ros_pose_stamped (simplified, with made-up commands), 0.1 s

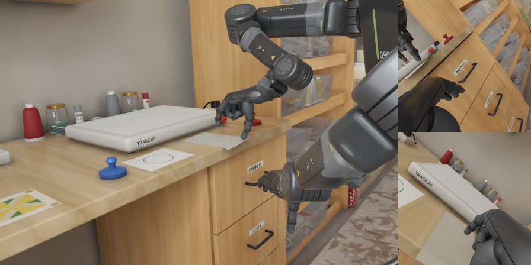R 428 -198 271, 27 -23 -94, 72 -60 35, 46, tips 15 5 124, 15 88 126, 6 44 74, -10 41 66, -21 39 60. L 340 -24 116, 0 -42 -91, 0 91 -42, 96, tips 15 12 123, 21 -106 124, 4 -106 125, -12 -107 121, -28 -105 102. Camera 568 703 484, -6 -97 -24, -100 7 -6
right_pose: {position: {x: 0.4283, y: -0.1985, z: 0.2709}, orientation: {x: 0.892, y: 0.416, z: 0.074, w: 0.162}}
right_gripper: {position: 0.0456}
right_thumb: {thumb_x: 0.0150, thumb_y: 0.0051, thumb_z: 0.1245}
right_index: {index_x: 0.0150, index_y: 0.0878, index_z: 0.1258}
right_middle: {middle_x: 0.0064, middle_y: 0.0438, middle_z: 0.0743}
right_ring: {ring_x: -0.0100, ring_y: 0.0407, ring_z: 0.0663}
right_little: {little_x: -0.0215, little_y: 0.0390, little_z: 0.0597}
left_pose: {position: {x: 0.3401, y: -0.0241, z: 0.1156}, orientation: {x: -0.001, y: -0.977, z: 0.214, w: 0.001}}
left_gripper: {position: 0.0960}
left_thumb: {thumb_x: 0.0151, thumb_y: 0.0122, thumb_z: 0.1230}
left_index: {index_x: 0.0211, index_y: -0.1057, index_z: 0.1242}
left_middle: {middle_x: 0.0040, middle_y: -0.1062, middle_z: 0.1253}
left_ring: {ring_x: -0.0125, ring_y: -0.1070, ring_z: 0.1213}
left_little: {little_x: -0.0280, little_y: -0.1048, little_z: 0.1018}

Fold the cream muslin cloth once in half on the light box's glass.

right_pose: {position: {x: 0.4264, y: -0.1957, z: 0.2485}, orientation: {x: 0.892, y: 0.397, z: 0.088, w: 0.196}}
right_gripper: {position: 0.0455}
right_thumb: {thumb_x: 0.0149, thumb_y: 0.0049, thumb_z: 0.1245}
right_index: {index_x: 0.0150, index_y: 0.0879, index_z: 0.1258}
right_middle: {middle_x: 0.0064, middle_y: 0.0438, middle_z: 0.0737}
right_ring: {ring_x: -0.0100, ring_y: 0.0408, ring_z: 0.0664}
right_little: {little_x: -0.0210, little_y: 0.0387, little_z: 0.0590}
left_pose: {position: {x: 0.3403, y: -0.0236, z: 0.1154}, orientation: {x: -0.001, y: -0.977, z: 0.214, w: 0.002}}
left_thumb: {thumb_x: 0.0151, thumb_y: 0.0120, thumb_z: 0.1231}
left_ring: {ring_x: -0.0124, ring_y: -0.1069, ring_z: 0.1213}
left_little: {little_x: -0.0280, little_y: -0.1052, little_z: 0.1023}
